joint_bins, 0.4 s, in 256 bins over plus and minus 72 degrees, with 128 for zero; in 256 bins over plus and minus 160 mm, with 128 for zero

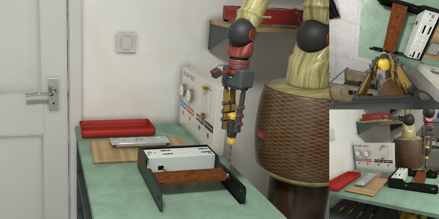R joints -29 3 42 102 1 33 -167, 429 224 235, -1 0 -100, 26 -97 0, 31. Torso joints 418. Camera 976 1344 620, -27 -92 -27, -96 26 5

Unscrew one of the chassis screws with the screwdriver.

128 127 127 128 128 130 128 42 128
